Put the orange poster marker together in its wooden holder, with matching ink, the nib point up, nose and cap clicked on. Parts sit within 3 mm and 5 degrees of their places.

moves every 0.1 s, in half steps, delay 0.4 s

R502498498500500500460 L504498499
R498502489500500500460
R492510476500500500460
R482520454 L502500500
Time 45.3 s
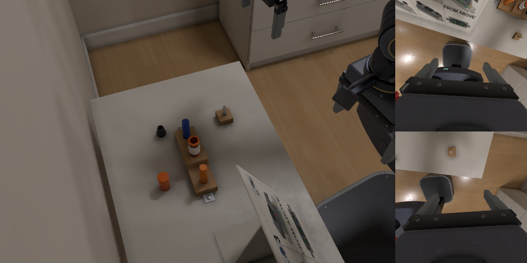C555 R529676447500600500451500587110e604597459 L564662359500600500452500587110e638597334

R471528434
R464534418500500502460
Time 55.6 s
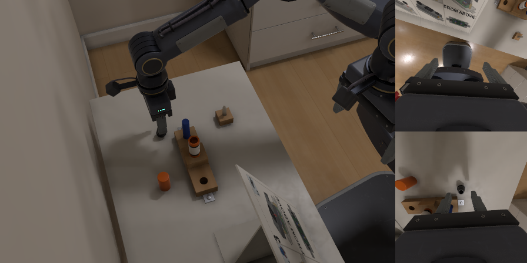C555 R470726414500600500467500594048e539637437 L564662360500600500452500587110e638597334

hold
hold
R502496498
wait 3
R502510498
R502524498502502500484
R504536501
R504536499500500500500
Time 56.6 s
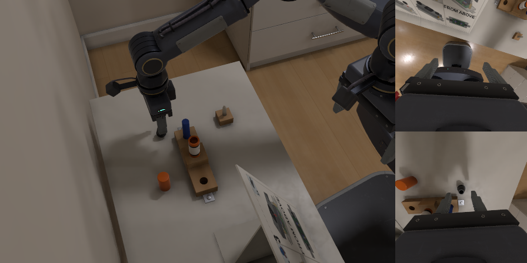C555 R470726414500600500467500594048e539637437 L564662360500600500452500587110e638597334

R502528500
R502520498
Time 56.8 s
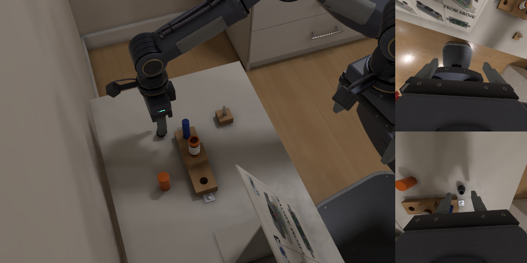C555 R470728414500600500467500594048e538638437 L564662360500600500452500587110e638597334

R502510500
hold
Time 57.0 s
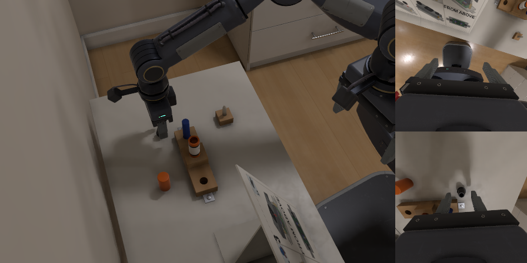C555 R470732414500600500467500594044e537640436 L564662359500600500452500587110e638597334

hold
R502496498500500500475
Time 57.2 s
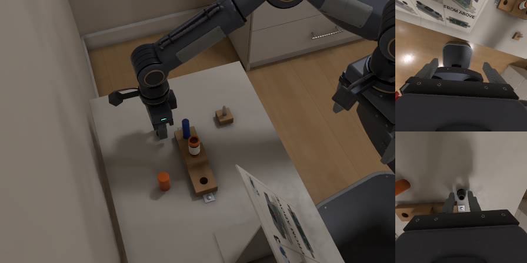C555 R470734414500600500467500594032e537641436 L564662360500600500452500587110e638597334

hold
hold
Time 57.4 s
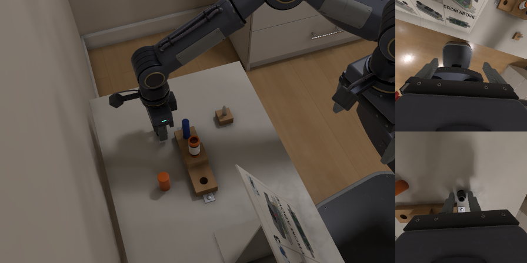C555 R470735414500600500467500594032e537641436 L564662360500600500452500587110e638597334

hold
hold
hold
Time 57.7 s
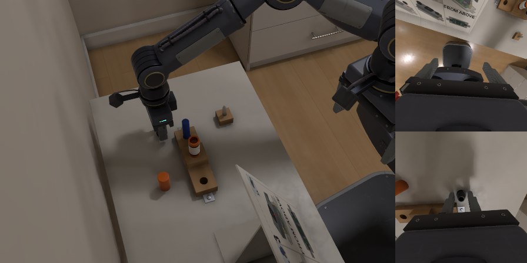C555 R470735414500600500467500594032e537641436 L564662360500600500452500587110e638597334

hold
hold
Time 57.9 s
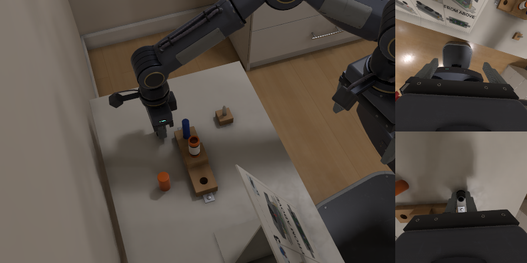C555 R470735414500600500467500594019e537642436 L564662360500600500452500587110e638597334

R502480500
R504460499500498502500
R510434492500496502500
R519418483500492500500
R532410469500488498500
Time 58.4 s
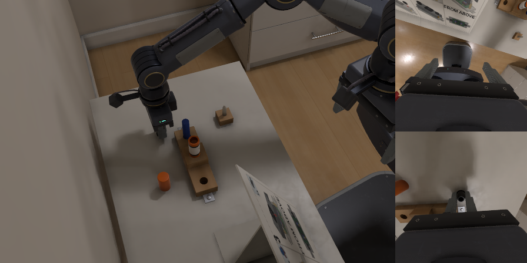C555 R470735414501600500467500594019e537641436 L564662360500600500452500587110e638597334

R546420460502486498500
R559432446502486500500
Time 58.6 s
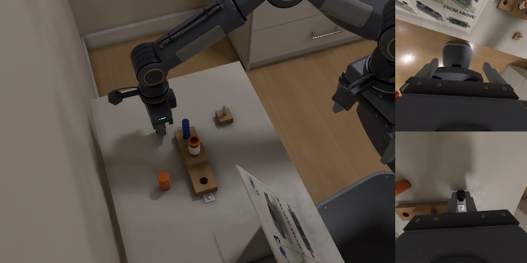C555 R470730414500600500466500594019e539637437 L564662360500600500452500587110e638597334

R566446437500488500500
R564460438500490498500e529466495
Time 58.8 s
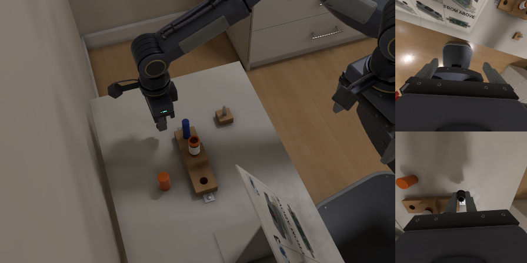C555 R472721412500600500463500593019e542632437 L564662360500600500452500587110e638597334

R556470447500492498500e523476494
R541490463500494498500
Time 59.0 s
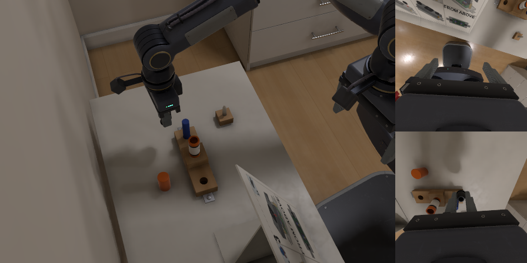C555 R477713407500600501458499591019e546626436 L564662360500600500452500587110e638597334

R527508476
R514516488
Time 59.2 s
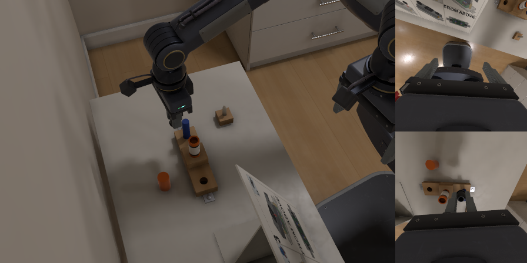C555 R484708400500600500455500589019e550622435 L564662359500600500452500587110e638597334

R507514497
R502506500
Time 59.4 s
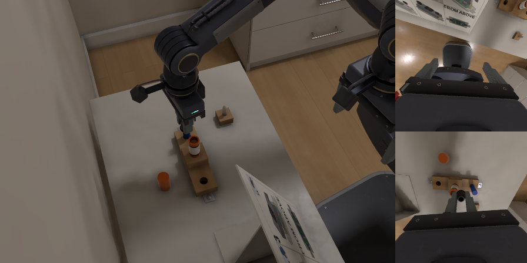C555 R488706397500600501453499588019e551620435 L564662359500600500452500587110e638597334

R502502500
hold
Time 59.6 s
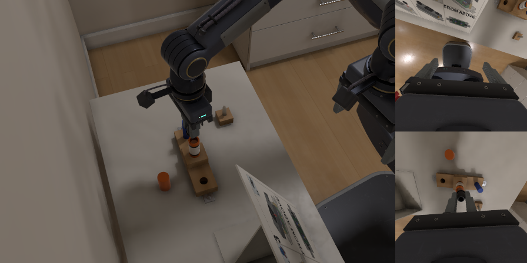C555 R491707394501600501452500588019e551620434 L564662359500600500452500587110e638597334

hold
hold
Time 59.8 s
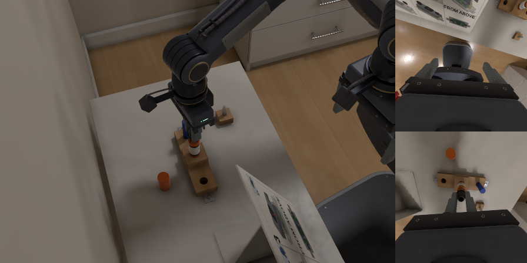C555 R491709393501600501452500588019e551620434 L564662359500600500452500587110e638597334

R502500500
R502504500
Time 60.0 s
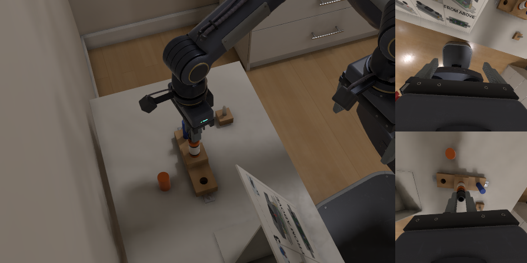C555 R491709393501600501452500588019e551620433 L564662359500600500452500587110e638597334

R502510500
R502510500
R502510500
R502510498
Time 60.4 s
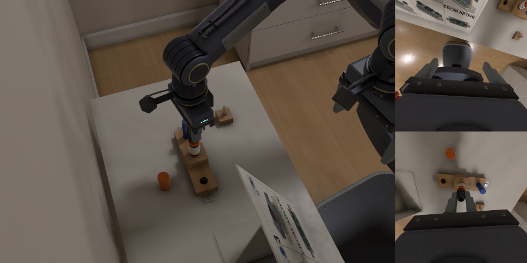C555 R491709393501600501452500588019e551620433 L564662359500600500452500587110e638597334

R502510498
R502508500
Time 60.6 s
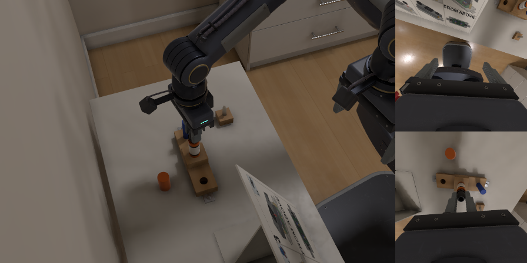C555 R491711394501600501452500588019e550621433 L564662359500600500452500587110e638597334

R502510500
R504514501
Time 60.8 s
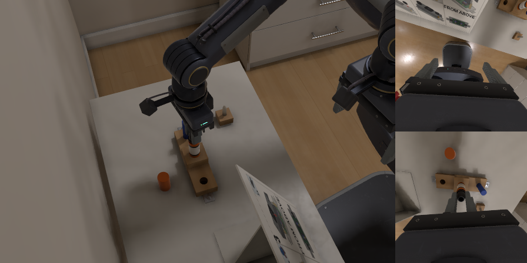C555 R491712394501600501452500588019e550621433 L564662359500600500452500587110e638597334

R504520501
R504524501
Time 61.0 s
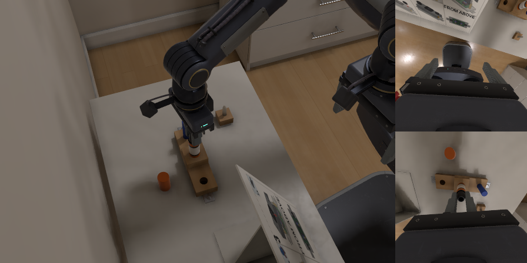C555 R491713393501600501452500588019e550621433 L564662359500600500452500587110e638597334

hold
R504518501
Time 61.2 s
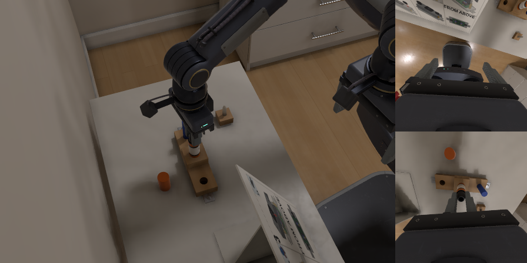C555 R491713393500600501452500588019e550622433 L564662359500600500452500587110e638597334

R504512503
R504508501
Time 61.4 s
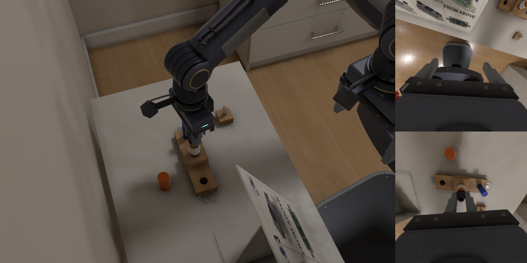C555 R491713393500600501452500588019e550622433 L564662359500600500452500587110e638597334

R504502501
R504500501
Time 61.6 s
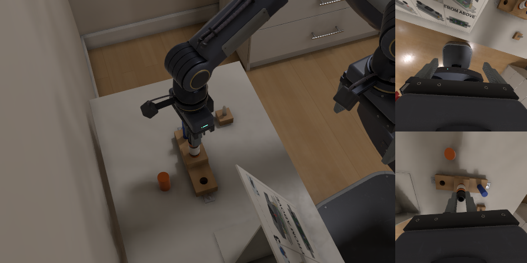C555 R491713393500600501452499588019e550622433 L564662359500600500452500587110e638597334

hold
hold
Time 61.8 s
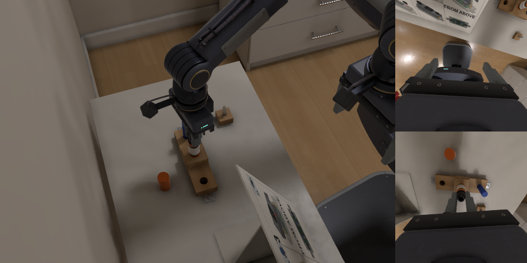C555 R491713393500600501452500588019e550622433 L564662359500600500452500587110e638597334

R504500501500500500514
hold
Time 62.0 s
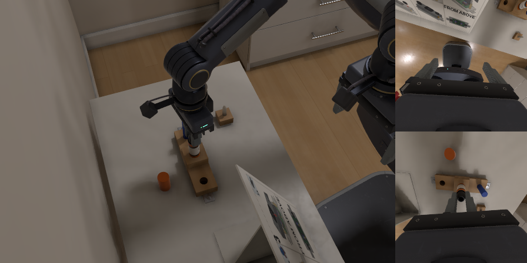C555 R491713393500600501452500588019e550622433 L564662359500600500452500587110e638597334

hold
hold
hold
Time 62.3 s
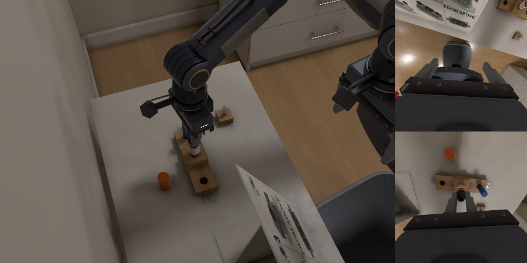C555 R491713393500600501452500588019e550621433 L564662359500600500452500587110e638597334

hold
hold
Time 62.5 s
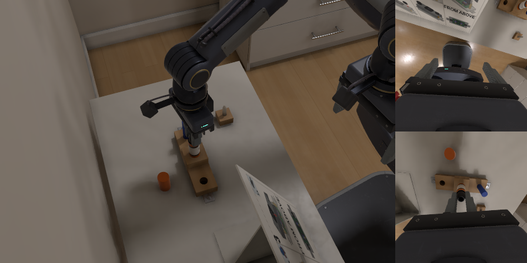C555 R491713393500600500452500588019e550621433 L564662359500600500452500587110e638597334

hold
R502482500
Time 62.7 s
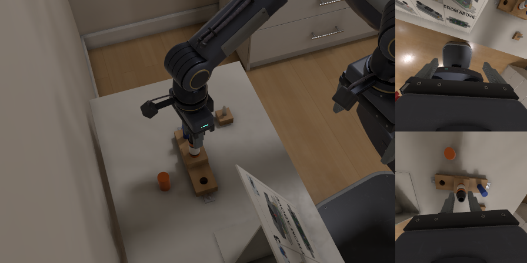C555 R491713393500600501452500588033e550621433 L564662359500600500452500587110e638597334

R504468501
R506454503
R510454510
R519468530
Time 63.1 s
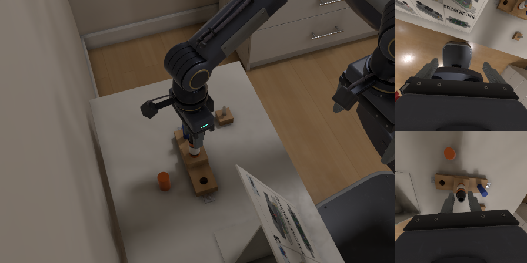C555 R491713394501600501452500588033e550621433 L564662359500600500452500587110e638597334

R531490550
R542508571
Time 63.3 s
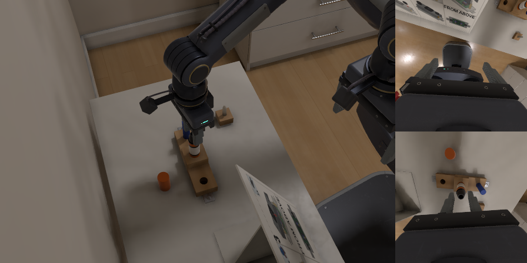C555 R491709394500600501452500588033e551620433 L564662359500600500452500587110e638597334

R550516582
R551518587
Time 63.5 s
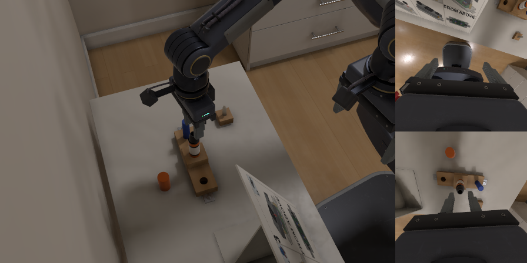C555 R492705395500600500452500588033e553618434 L564662359500600500452500587110e638597334

R551520587500498500500
R545530575
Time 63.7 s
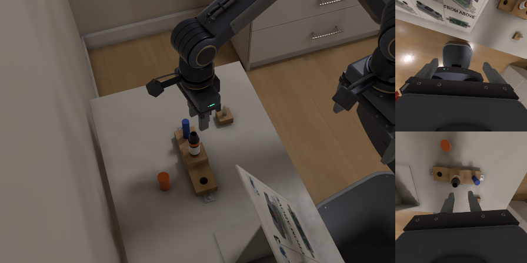C555 R497705403500600500452500588033e558614440 L564662359500600500452500587110e638597334

R538540560
R525546539500500500500
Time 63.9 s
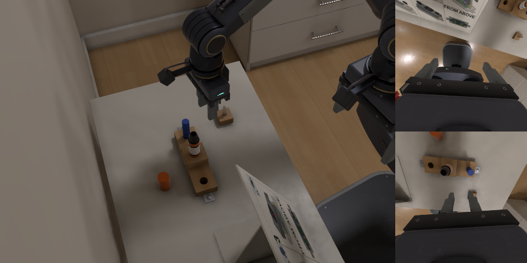C555 R501707410500600500452500588033e560613443 L564662360500600500452500587110e638597334

R513542519
R505530505
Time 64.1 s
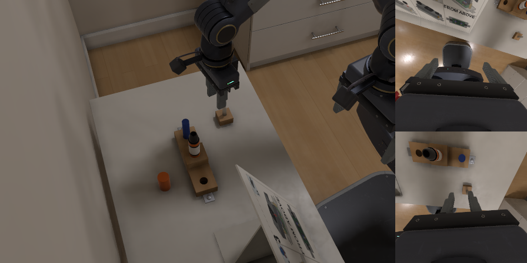C555 R507710420500600500451500587033e566609449 L564662360500600500452500587110e638597334

R502516500
R502506498
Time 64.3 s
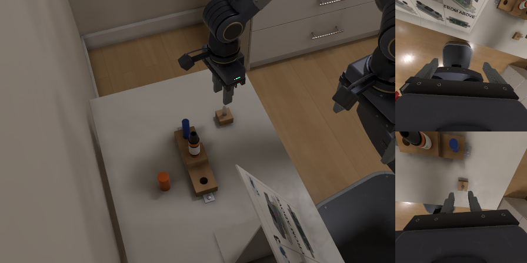C555 R509714425500600500451500587033e567609450 L564662360500600500452500587110e638597334

hold
hold
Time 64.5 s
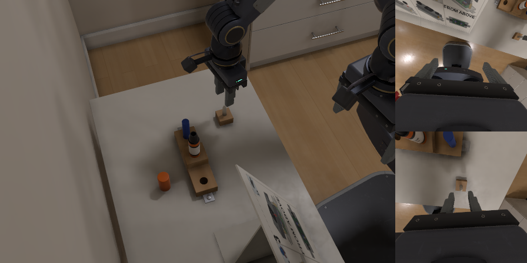C555 R510718426500600500451500587033e566610451 L564662360500600500452500587110e638597334

hold
hold
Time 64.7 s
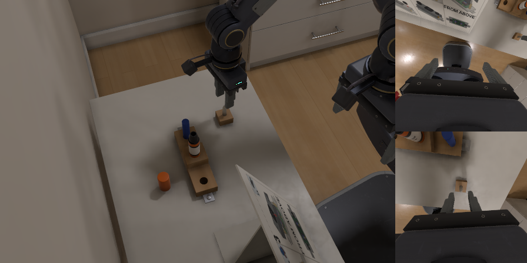C555 R509720426500600500451500587033e564611451 L564662359500600500452500587110e638597334

R502510498
R502522498500500500488
R502532500
R502532500
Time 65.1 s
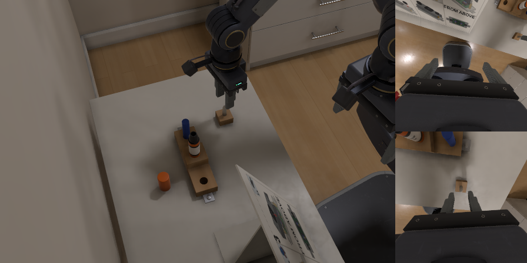C555 R510720426500600500451500587033e564611451 L564662360500600500452500587110e638597334

R504528501
R502520498
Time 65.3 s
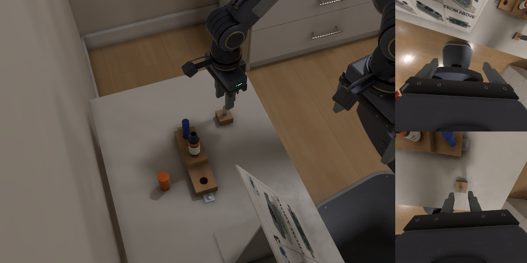C555 R510722426500600500451500587033e563612450 L564662360500600500452500587110e638597334

R502508498
hold
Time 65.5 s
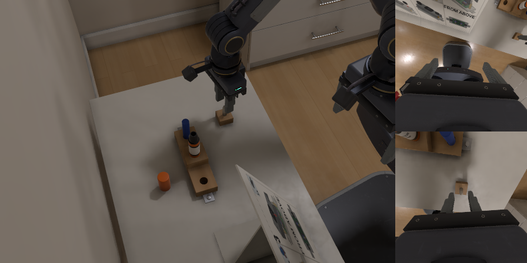C555 R510726426500600500451500587022e561613450 L564662360500600500452500587110e638597334

hold
R502498500500500502485
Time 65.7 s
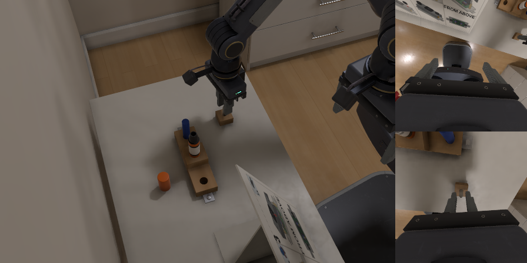C555 R510728426500600500451500587021e560614450 L564662360500600500452500587110e638597334

hold
hold
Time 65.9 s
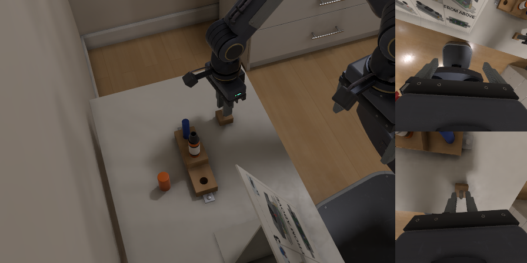C555 R510729426500600500451500587021e559614449 L564662360500600500452500587110e638597334

hold
hold
hold
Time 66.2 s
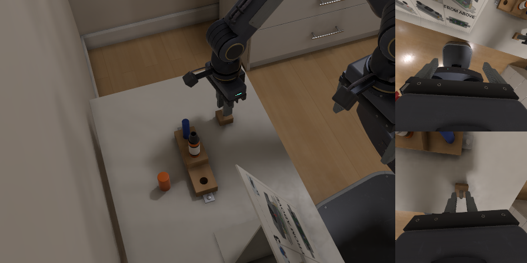C555 R510729426500600500451500587021e560614450 L564662360500600500452500587110e638597334

hold
R502498498500500500497
